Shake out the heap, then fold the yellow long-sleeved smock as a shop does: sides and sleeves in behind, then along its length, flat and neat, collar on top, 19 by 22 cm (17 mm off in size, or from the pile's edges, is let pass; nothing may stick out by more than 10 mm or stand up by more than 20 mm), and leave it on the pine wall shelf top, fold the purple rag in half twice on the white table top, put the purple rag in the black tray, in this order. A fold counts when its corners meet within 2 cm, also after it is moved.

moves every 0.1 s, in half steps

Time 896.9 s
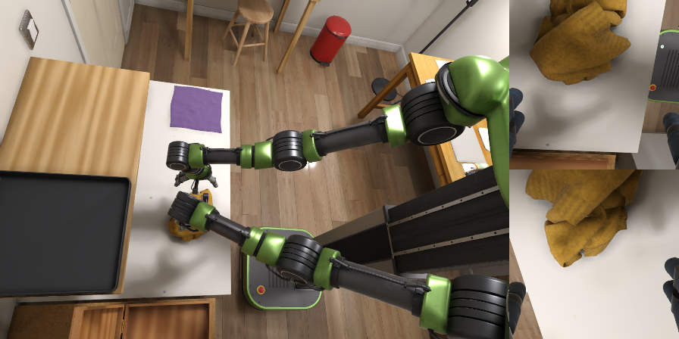C562 R518772355500600500400500501126t500425646i512574647m488574647e582686354 L526762310500600500600500499126t500575645i512426647m488426647e583681274

R504496499 L503498497
R504498499500502500500 L503500497502498501500
R504498499498504501500 L503504497504498501500
R504498501496512501500 L503510495509494504500
R505500503492520502500 L500518494516490506500
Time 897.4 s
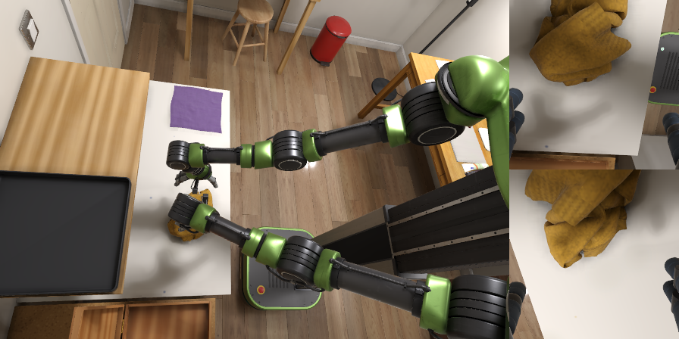C562 R518772355500600499400500504126t500425646i512574647m488574647e582686354 L526762310500600502600500500126t500575645i512426647m488426647e584682273

R505500505490528503500 L497524490523486508500
R508502506488532503500 L499528488529482508500
R510502508489536505500 L496528487532480510500
R512502507487538504500 L498526484534480509500
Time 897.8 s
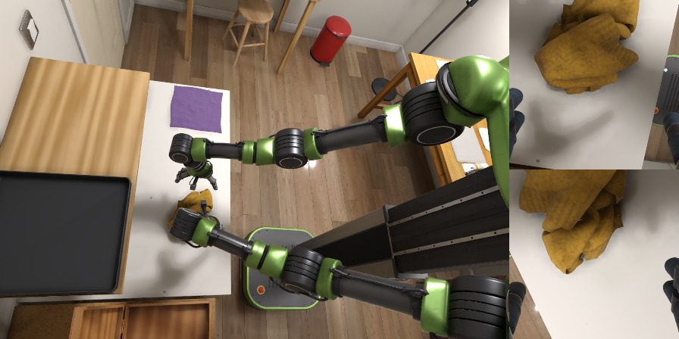C562 R518773356498600493402499521126t500425646i512574647m488574647e585689357 L525767309494599516599504510126t500575645i512426647m488426647e588689267

R512500507487538504500 L497520482534480509500
R512502507487538504500t500501500i500499500m500499500 L499516482534480509500
R510504508487538506500t500509500i500491500m500491500 L499510482534480511500
R512506505489540505500t500512500i500488500m500488500 L501506481532478512500
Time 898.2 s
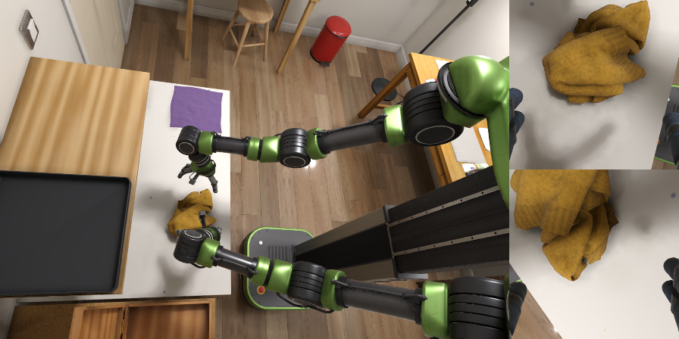C562 R520774357493599487409499542126t500428646i512571647m488571647e590693361 L524770307486593534597506522126t500575645i512426647m488426647e595696259

R510508506489540505500t500511500i500489500m500489500 L502498479533478514500
R511510503491540507500t500510499i500490499m500490499 L504492478531476514500
R511512503493540506500t500511500i500489500m500489500 L503488474531476514500
R511514503493540506500t500511500i500489500m500489500 L503484474531476514500
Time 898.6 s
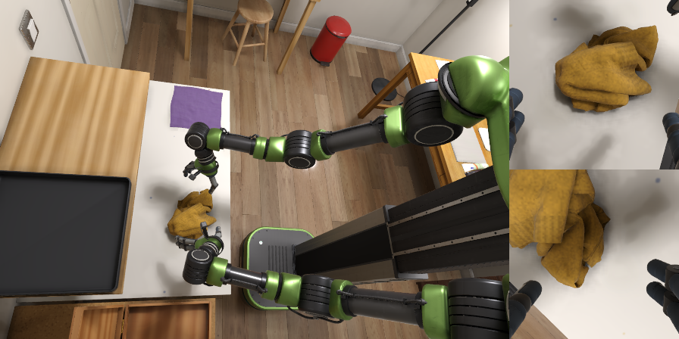C562 R521776358487598484421499561096t500443646i512556647m488556647e597698362 L523769304474584547593508536126t500575645i512426647m488426647e604703252

R511516503493540506500t500512500i500488500m500488500 L502478470531476516500
R511518503493540506500t500511500i500489500m500489500 L504476470530476517500
R511518501493540506500t500511500i500489500m500489500 L504474468530476517500
R511518501495540505500t500504500i500497500m500497500 L504472468529476515500
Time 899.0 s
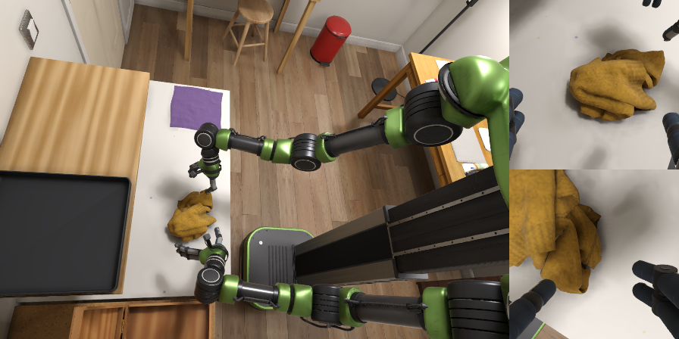C562 R522779359480597484437500578069t500456646i512543647m488542647e604702363 L523766300460573556586509550126t500575645i512426647m488426647e615708247

R511518501495540505500t500515498i500488499m500488499 L505468465529476515500
R510518499497540505500t500503500i500497500m500497500 L509464464528474517500
R510520497499540504500t500514497i500488498m500488498 L512460459528474517500
R510520497499540504500t500496500i500502500m500502500 L514454459528472517500
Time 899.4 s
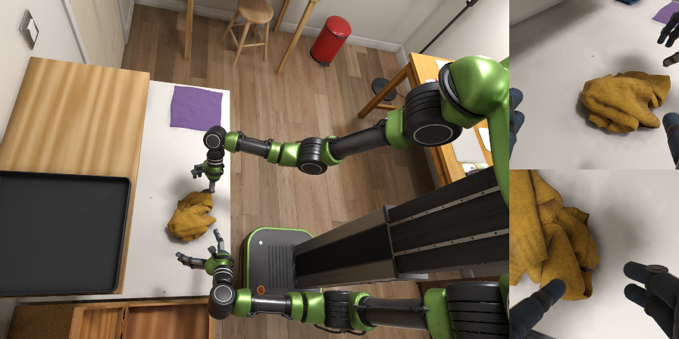C562 R523782359475596488457500590052t500466645i512535646m488535646e611705362 L524760294446559560577507563126t500575645i512426647m488426647e626711244

R510520497499540504500 L515448456528474517500
R510520497499540504500 L518442453528474517500
R510518497499538504500 L519440455526474518500
R509518495499534502500 L519442457523476516500
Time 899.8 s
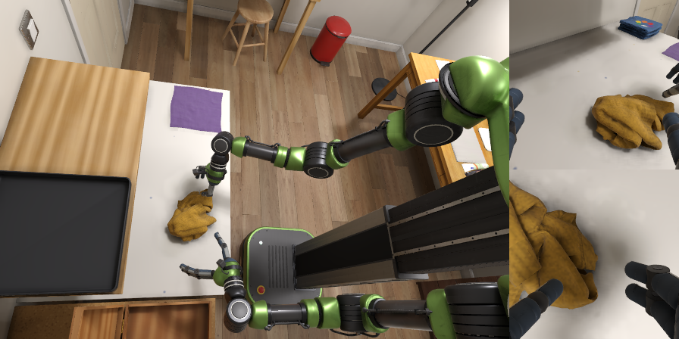C562 R525786359471595494478500598058t500462645i512537646m488537646e618708360 L526751286432544558566503575126t500575645i512426647m488426647e638713242

R507514496499528502500 L517450464518480514500
R505510496499520502500 L513464473513486509500
R504506499501512502500 L508476483508492506500
L504488493505496503500
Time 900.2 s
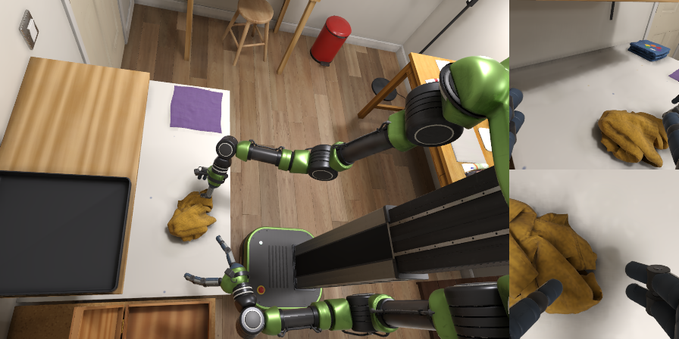C562 R525788358469595497492500600059t500461645i512537646m488537646e622709359 L528744281424535555559501581126t500575645i512426647m488426647e645713243

hold
hold
hold
hold
hold
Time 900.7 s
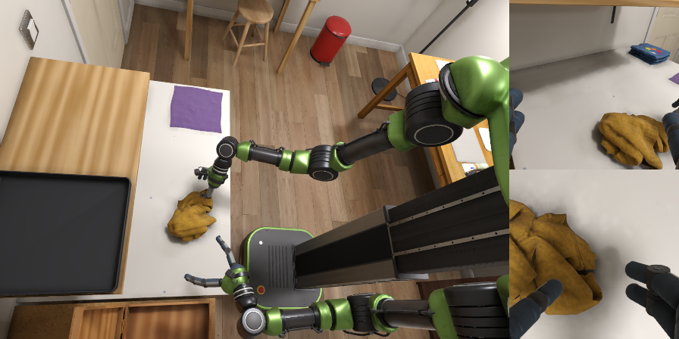C562 R525788358469595498492500600059t500461645i512537646m488537646e622709359 L528743281424534555558500581126t500575645i512426647m488426647e646713243

R504496499 L504498499
hold
L504498499
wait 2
Rt500501500i500499500m500499500
R498502499500504500500t500505500i500495500m500495500
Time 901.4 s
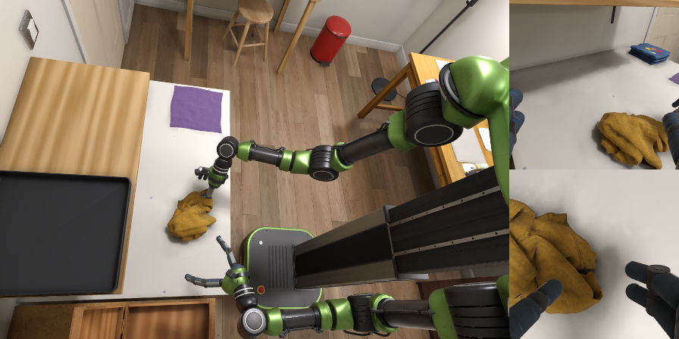C562 R526788358469595498492500600058t500462645i512537646m488537646e622710359 L528743281424534555558500581126t500575645i512426647m488426647e646713243

R493506498499508498500
R484514496499514496500t500505500i500495500m500495500
R478522494499522496500t500503500
R473532493498528494500t500511498i500491499m500491499
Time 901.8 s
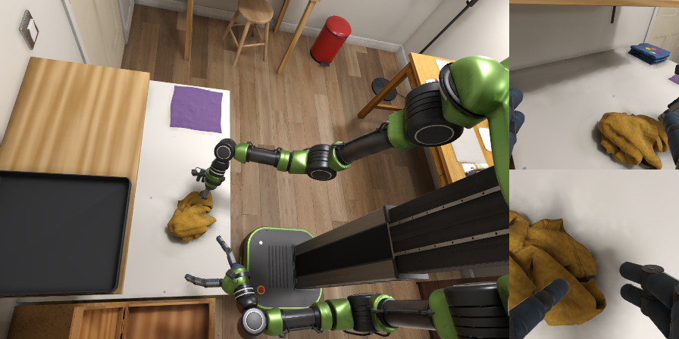C562 R523791358471596500501500600047t500467645i512532646m488532646e620709359 L528743281424534555558500581126t500575645i512426647m488426647e646713243

R471540492500532494500t500503500i500497500m500497500
R477546492500530494500t500499501i500501500m500501500
R484548494499524496500
R491546496499514498500
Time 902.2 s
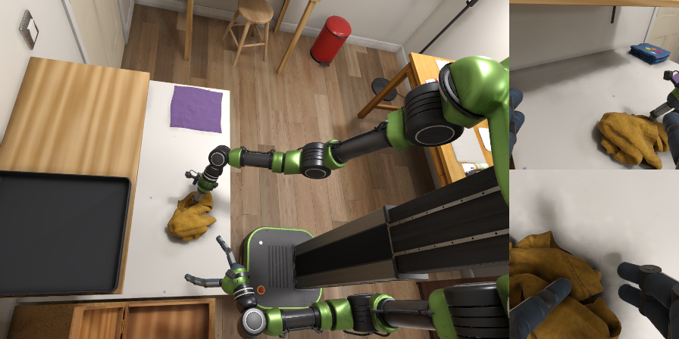C562 R519798357475597504517500599044t500469646i512530646m488530646e613706359 L528743281424534555558500581126t500575645i512426647m488426647e646713243

R493542498i500501500m500501500
R498532499
R500524500
hold
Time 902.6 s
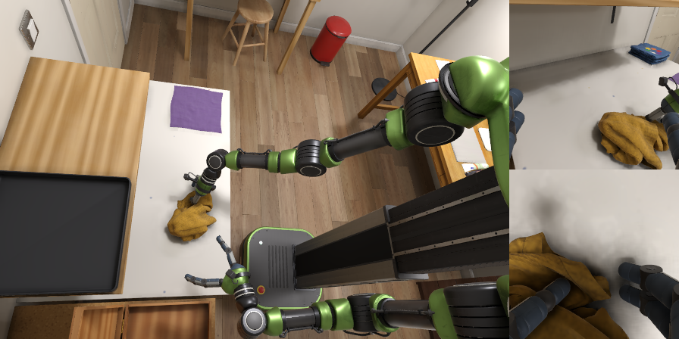C562 R518804356475597505519500598045t500468646i512531646m488531646e608704359 L528743281424534555558500581126t500575645i512426647m488426647e646713243

hold
Rm500500501
Rt500499500
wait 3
Rm500501501
hold
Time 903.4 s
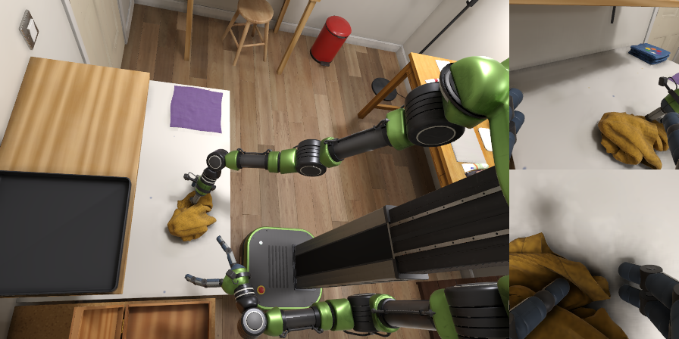C562 R518804356475597505519500598045t500468645i512531646m488531646e607704360 L528743281424534555558500581126t500575645i512426647m488426647e646713243

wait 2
Rt500500501
Rt500503500i500498500m500498500
Rt500511498i500492499m500492499
Rt500519494i500485497m500485497
Rt500521493i500484496m500482496
Rt500515495i500487497m500482496
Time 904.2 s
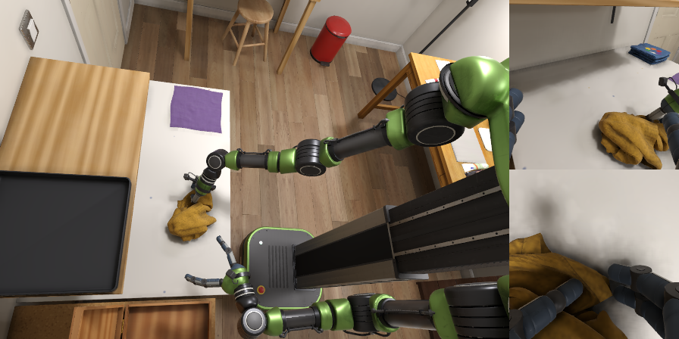C562 R518804357475597505519500598019t500484641i512518644m488522644e607704360 L528743281424534555558500581126t500575645i512426647m488426647e646713243

R503502497t500504500i500495500m500491499
Rt500495504i500502502m500500502
hold
Rt500495503i500504502
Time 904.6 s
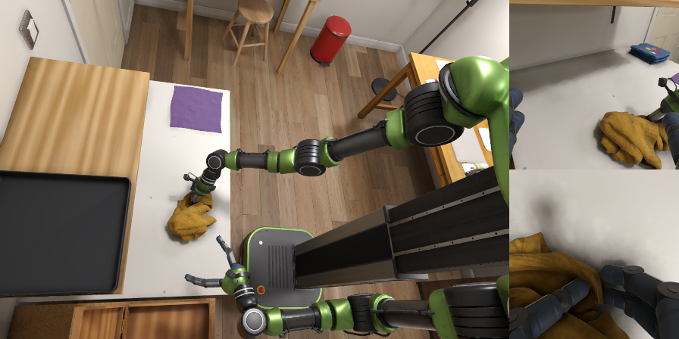C562 R518804356475597505519500598012t500486642i512515644m488514644e607704360 L528743281424534555558500581126t500575645i512426647m488426647e646713243

Rt500494502i500504501m500505502
Rt500492502i500505501m500507502
Rt500492502i500505501m500508502
Rt500492502m500509503
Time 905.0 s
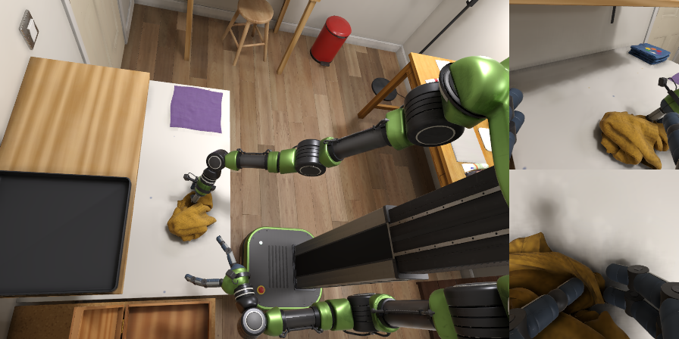C562 R518804356475597505519500598020t500481644i512520646m488516644e607704360 L528743281424534555558500581126t500575645i512426647m488426647e646713243

Rt500495502i500501501m500507503
Rt500501501i500498500m500502502
Rt500509498i500492498m500496500
Rt500516494i500486496m500490497
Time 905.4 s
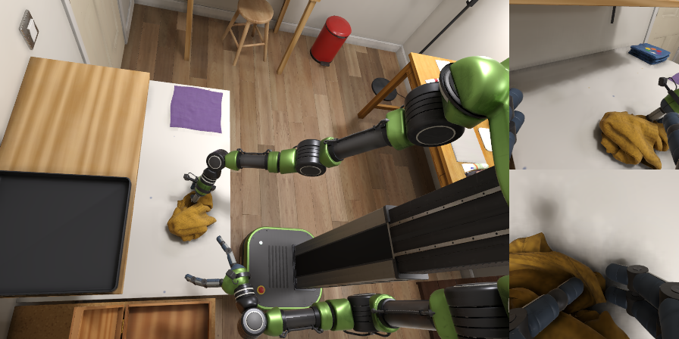C562 R518804356475597505519500598016t500484644i512517645m488517645e607704360 L528743281424534555558500581126t500575645i512426647m488426647e646713243

hold
Rt500514494i500488496m500486496
Rt500507498i500493498m500491498
Rt500507498i500494499m500491498
